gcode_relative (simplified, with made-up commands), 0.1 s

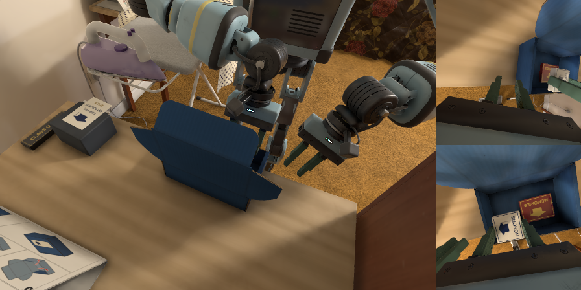R 467 -1 115, 26 -3 -96, -10 -99 0, 55. L 466 133 92, 31 -38 -87, -19 -92 34, 30. Base. Camera 838 43 565, -60 -17 -78, -33 94 4

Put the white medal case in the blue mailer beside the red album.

T1 G91 G1 X6.9 Y-1.8 Z-19.2 A0.0 B0.0 C0.5 S48.5
